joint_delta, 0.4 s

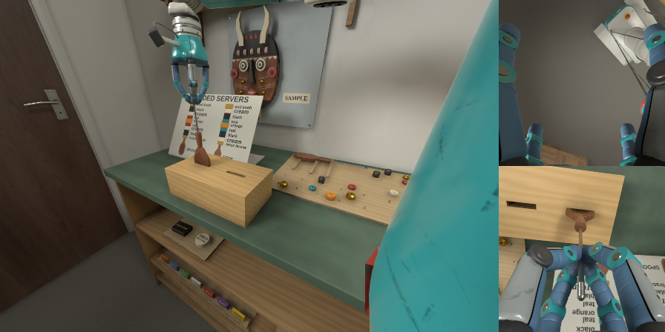R joints 92 62 -82 76 -73 88 -120, 542 -316 1069, -2 7 -100, 88 -46 -5, 0, tips 0 -8 122, 7 0 122, 0 4 123, -6 0 124. L joints 113 49 -68 78 -65 112 -30, 455 161 1274, 0 0 -100, 0 -100 0, 126, tips 0 73 123, 73 0 123, 0 -73 123, -73 0 123. Torso joints 475. Base. Head -49 26. Camera 137 -69 1100, 59 -68 -44, -75 -66 0

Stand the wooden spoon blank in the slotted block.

R494489482525460484530500t499514491i488494492m500480486r522500485 B500500500
